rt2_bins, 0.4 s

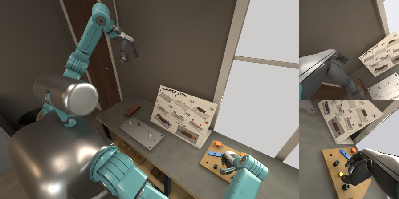R 468 -534 69, 0 0 -100, 92 40 0, 27, tips 15 26 125, 24 68 125, 6 68 125. L 478 31 551, 0 0 -100, -100 0 0, 96, tips 15 12 123, 21 -106 124, 4 -106 125. Base. Camera -19 -474 760, 64 52 -56, 58 -81 -7

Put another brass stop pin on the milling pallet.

0 128 128 122 128 128 128 183 128 128 128 128 128 128 128 128 128 128 128 128 128 128 128 0 128 128 128 128 128 128 128 128 128 128 128 128
